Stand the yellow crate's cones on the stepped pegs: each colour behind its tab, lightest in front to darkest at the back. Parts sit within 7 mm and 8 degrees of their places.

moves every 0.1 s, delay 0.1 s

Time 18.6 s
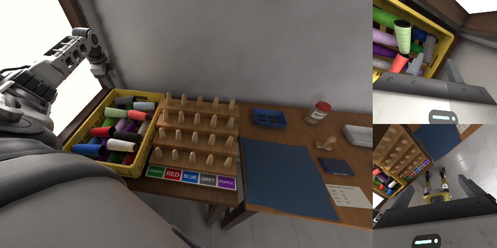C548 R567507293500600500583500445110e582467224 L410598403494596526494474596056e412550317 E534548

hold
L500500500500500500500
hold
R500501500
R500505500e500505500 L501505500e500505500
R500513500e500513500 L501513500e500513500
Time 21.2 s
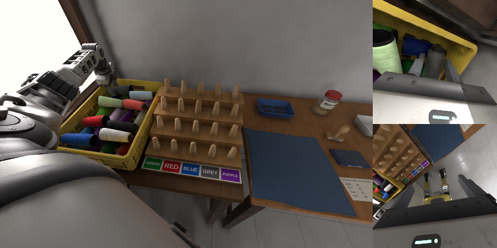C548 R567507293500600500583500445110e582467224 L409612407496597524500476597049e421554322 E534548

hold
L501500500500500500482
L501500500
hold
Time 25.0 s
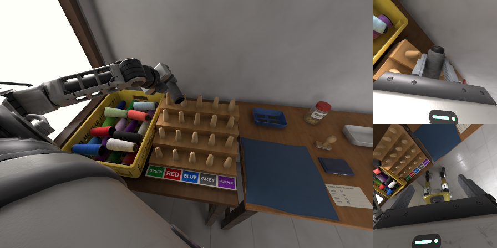C548 R567507293500600500583500445110e582467224 L489584379540557572577436508040e402554306 E534548

L550490479530515504500
L548490479531513504500
L545490479532511505500e527540486
L542491479534509506500e528537483
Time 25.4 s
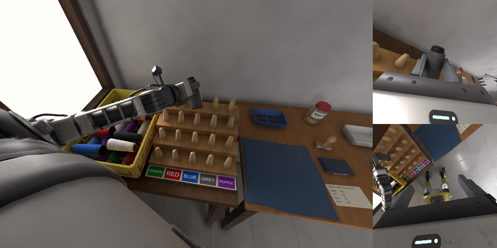C548 R567507293500600500583500445110e582467224 L511580370554526580578449464040e412573302 E534548

L539492480534507507500
L535495480531505509500
L530497482528502509500
L522503486521501508500
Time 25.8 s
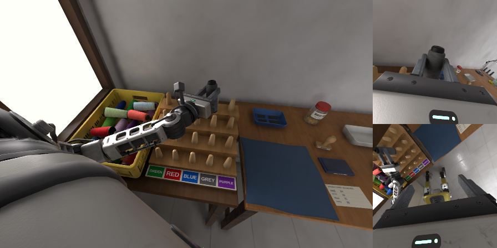C548 R567507293500600500583500445110e582467224 L528577361561493579577482439040e425589294 E534548

L515507491513500508500
L507505496
hold
L500500500500500500500
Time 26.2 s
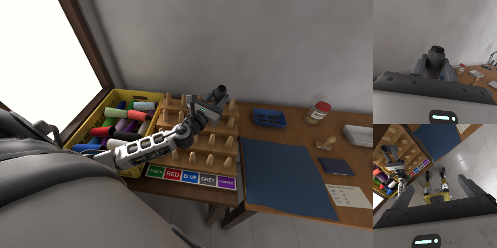C548 R567507293500600500583500445110e582467224 L533579357562486577578500438040e432594289 E534548

hold
L500501500e499499502
L499510500e500502497
L499520501e502505491
L500527500e505507487
L500529500e505506489
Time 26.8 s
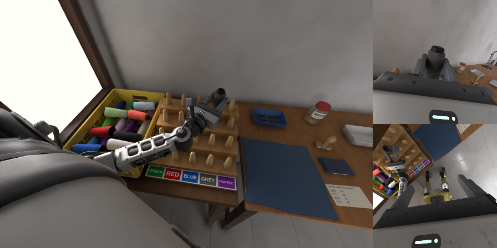C548 R567507293500600500583500445110e582467224 L533584358562486577578500438040e432595288 E534548

L500528500e504504493
L500523500e503502497
L500517500e502501500
L500512499500500500513
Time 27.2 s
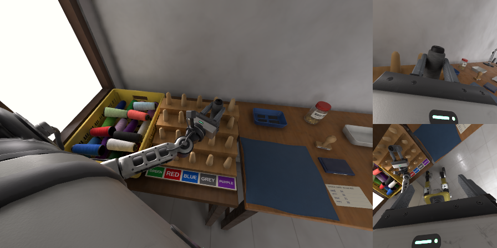C548 R567507293500600500583500445110e582467224 L533596358562486577578500438040e434597284 E534548

L500505500
hold
hold
hold
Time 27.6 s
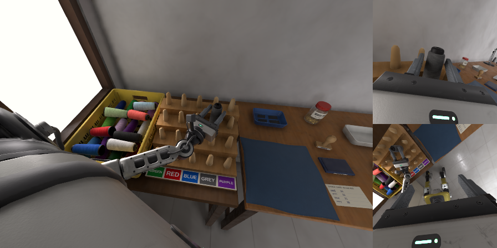C548 R567506293500600500583500445110e582467224 L533599357562486577578500438053e435597285 E534548

hold
L500490500
L500478500
L497468500501499502500
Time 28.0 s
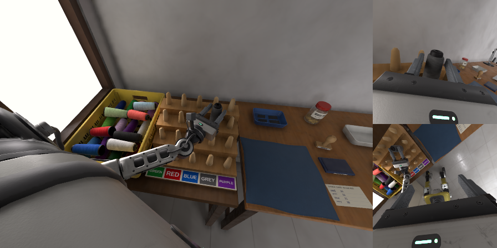C548 R567506293500600500583500445110e582467224 L533595357562486577578500438053e434597284 E534548

L492464499502499505500e487491509
L480477498500499513500e470479520
L470496497497499522500e457466528
L464511496492500529500e454452534
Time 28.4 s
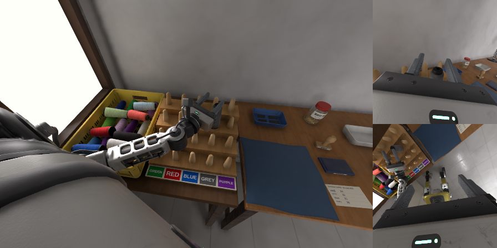C548 R567507293500600500583500445110e582467224 L527584357562494578578511439053e427593288 E534548

L461519496489501532497e457442536
L458524495486503532500
L454526494484504532500
L451525493484506531500
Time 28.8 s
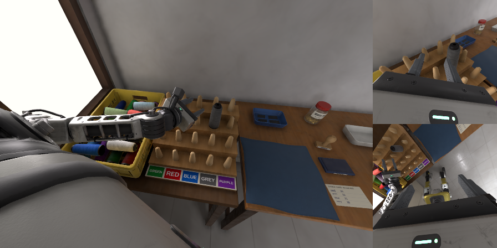C548 R567507293500600500583500445110e582467224 L509592354557537573565534432050e408568302 E534548

L449525491483507530500
L447524488482508528500
L446523486482509527500
L447521484482510526500
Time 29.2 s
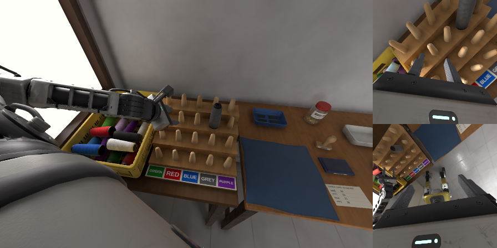C548 R567506293500600500583500445110e582467224 L487603349540575553539538416050e399539307 E534548

L448520481480511525500
L449519480478512524500
L451517480477513523500
L455515481477513521500
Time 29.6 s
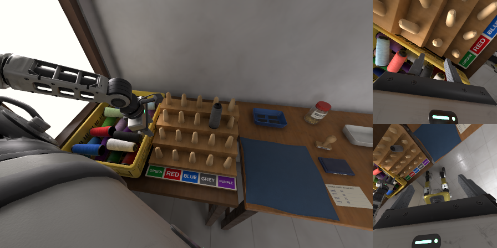C548 R567506293500600500583500445110e582467224 L464611341513597521512519403050e397525306 E534548

L459513483478512518500
L468512487483509513500
L478511491489506509500
L488507495494503505500
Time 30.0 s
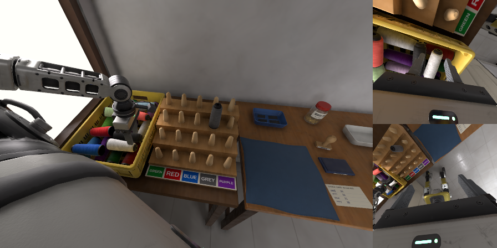C548 R567506293500600500583500445110e582467224 L448617334491599492494491401050e398528306 E534548

hold
hold
hold
hold
L499510499500503499500
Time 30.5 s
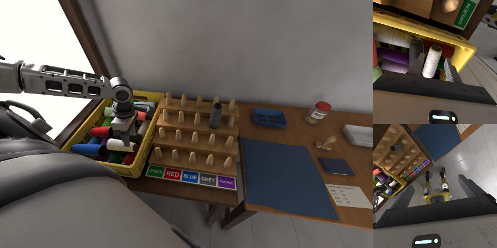C548 R567506293500600500583500445110e582467224 L446618333488599489493488401050e398530306 E534548

L497521497500505498500
L496526496
L496526497
L498521498
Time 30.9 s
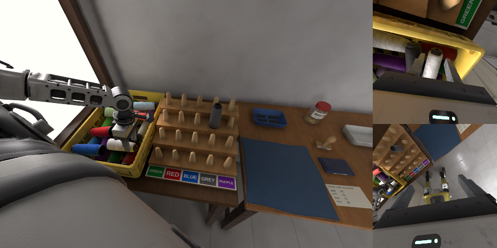C548 R567506293500600500583500445110e582467224 L445627332489599489488488401050e398533306 E534548

L498514499
L499507499
hold
hold
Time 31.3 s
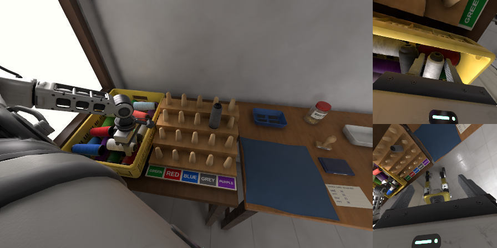C548 R567506293500600500583500445110e582467224 L445632331489599489488488401050e398538306 E534548

L500500500500500500481
hold
hold
hold
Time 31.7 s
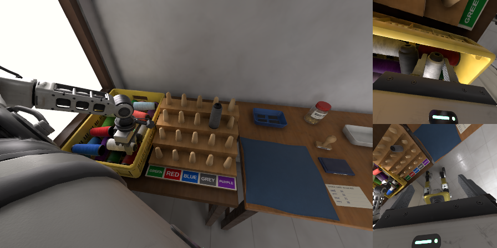C548 R567506293500600500583500445110e582467224 L444632331489599489488488401038e398538306 E534548

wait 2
L500492501500500500490
L501483501
L506472502501500500500
L513465504503499499500
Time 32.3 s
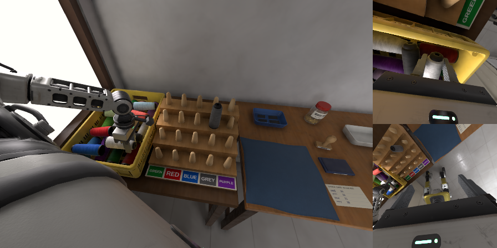C548 R567506293500600500583500445110e582467224 L445627331489599489488488401038e398535306 E534548

L524465508508494498500
L536468512514489496500
L545474514518485493500
L549480516520482491500
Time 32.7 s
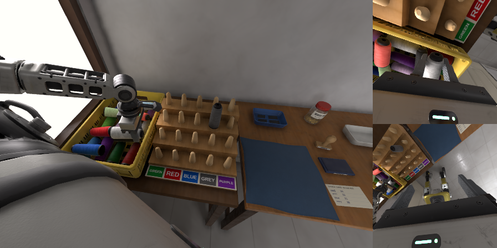C548 R567506293500600500583500445110e582467224 L457612336494600504500504400038e398531307 E534548

L551484516521481489500
L552485515522480487500
L552487512521480485500
L552488509520481484500
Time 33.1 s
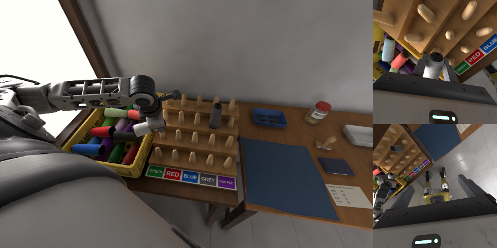C548 R567506293500600500583500445110e582467224 L480605342506593536532532411038e404551309 E534548

L552488505519482482500
L552487500519483480500
L549487494519484478500
L546488489519485476500
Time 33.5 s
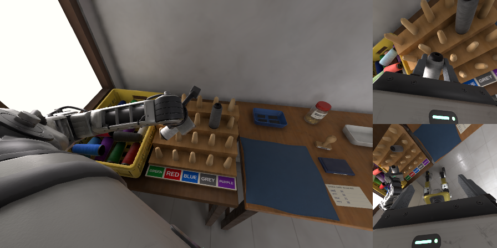C548 R567506293500600500583500445110e582467224 L505599343517572567568540438038e426578309 E534548

L540489484519487474500
L535489480519488472500e525528476
L528488476520490471500e518523475
L523489474520493472500e512520474
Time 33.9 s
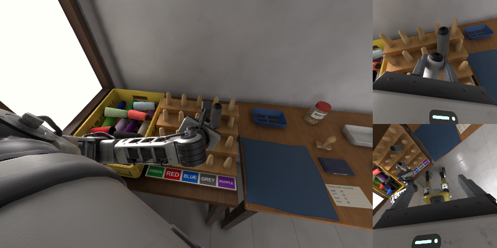C548 R567507293500600500583500445110e582467224 L520595336526545585588525460038e436589302 E534548

L517492474520496475500e507515476
L512495475519499478500e504510480
L507502480515501485500e501506487
L503508487510501492500
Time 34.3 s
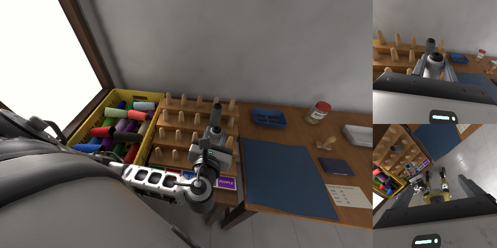C548 R567507293500600500583500445110e582467224 L527593324531509595595502468038e441596291 E534548

L501506494506500497500
hold
hold
hold
hold
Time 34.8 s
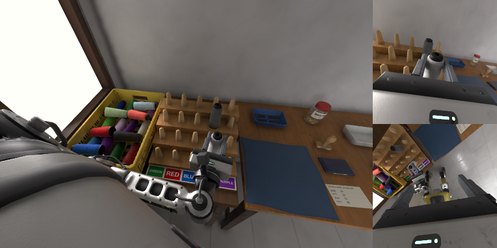C548 R567507293500600500583500445110e582467224 L528595322532500595595500468038e441597289 E534548

hold
L499500501
hold
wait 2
L500510500
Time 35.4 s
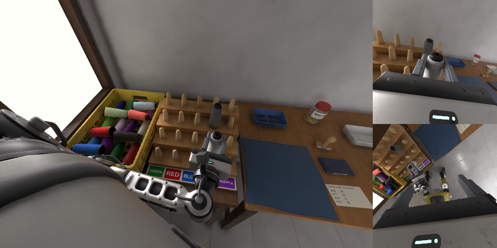C548 R567507293500600500583500445110e582467224 L527595322532500595595500468038e440597289 E534548

L500521500
L500527499
L500529499
L500527500
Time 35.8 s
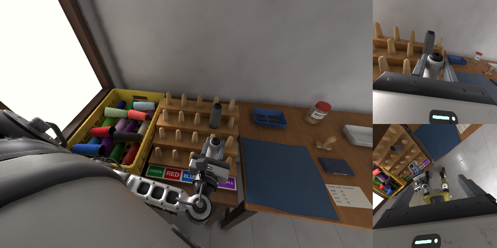C548 R567507293500600500583500445110e582467224 L527604322532500595595500468038e440598288 E534548

L500523500
L500517500e502500501
L499511500500500500513
L500505501
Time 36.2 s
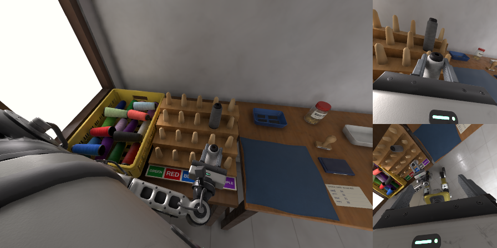C548 R567507293500600500583500445110e582467224 L527613322532500595595500468038e441598286 E534548

L500502500
hold
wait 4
L501500499
hold
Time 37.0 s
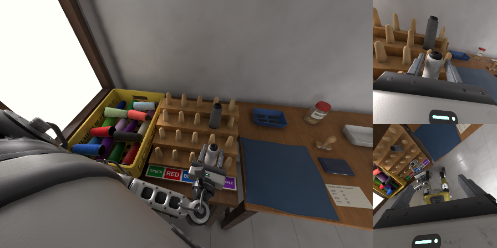C548 R567507293500600500583500445110e582467224 L527614322532500595595500468051e441598287 E534548

hold
hold
L499491501
L498480502500500501500
L496473507498500504500
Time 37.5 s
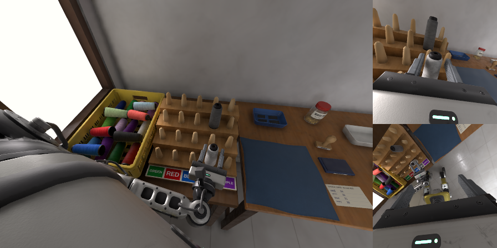C548 R567507293500600500583500445110e582467224 L527613322532500595595500468051e441598287 E534548

L492469514496498508500
L485468524492496514500e491490517
L479470532488495520500e492487523
L474476535484496524500e494485525
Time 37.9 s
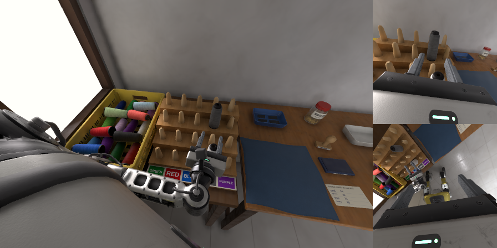C548 R567507293500600500583500445110e582467224 L523600328528511595595510471051e437595292 E534548

L471482536481497525500e496483527
L469488536480498526500e496480528
L467492536480500526504e495477528
L465496536479501524500e490474526
